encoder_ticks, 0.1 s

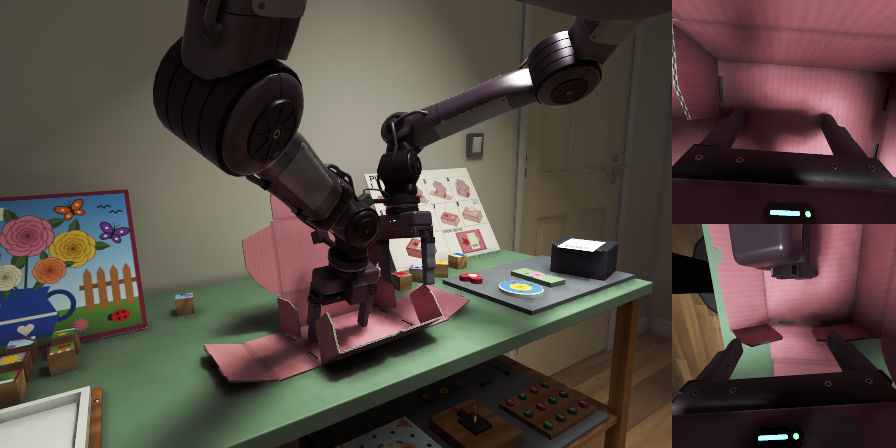R joints 52 20 -70 54 -80 -21 23, 472 -128 90, -20 10 -98, 98 7 -19, 107. L joints 31 9 -63 59 -32 -55 90, 494 11 17, 27 1 -96, 3 -100 0, 96. Torso joints 916. Base. Camera -93 346 323, 85 -49 -17, -50 -86 -3
2643,2273,1252,2661,1135,1810,2307,107,2406,2145,1335,2720,1681,1422,3074,96,916,0,0,2048

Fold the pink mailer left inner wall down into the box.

2644,2250,1244,2606,1142,1821,2285,110,2405,2141,1337,2702,1682,1436,3070,96,914,0,0,2048
